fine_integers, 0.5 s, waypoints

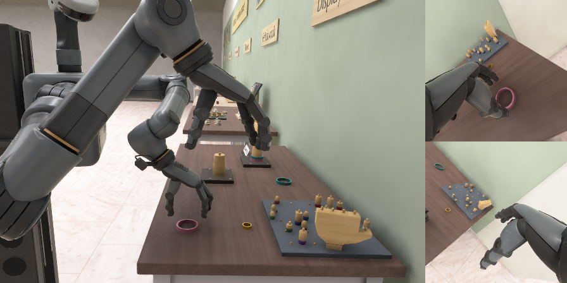R 375 -476 1035, 0 0 -100, 100 0 0, 96, tips 17 -13 122, 29 106 123, 6 107 125, -18 107 121. L 352 -236 789, 2 0 -100, -97 23 -2, 71, tips 17 -3 124, 28 -90 125, 6 -90 125, -16 -90 121. Base. Camera 223 -974 1156, 24 94 -23, 97 -25 3
37469,-47647,103470,-22208,-22214,2,9600,1682,-1270,12193,2906,10595,12350,560,10699,12461,-1797,10678,12108,35220,-23593,78935,-19431,24480,-273,7070,1677,-322,12387,2755,-9039,12479,560,-9044,12461,-1649,-9047,12101,0,0,0

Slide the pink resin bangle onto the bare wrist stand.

37472,-47655,103466,-22205,-22217,-1,9600,1682,-1267,12195,2905,10594,12351,560,10697,12462,-1797,10676,12109,35164,-23474,77538,-19537,24395,-271,7100,1684,-292,12385,2755,-9046,12399,560,-9069,12458,-1656,-9024,12102,1,0,4
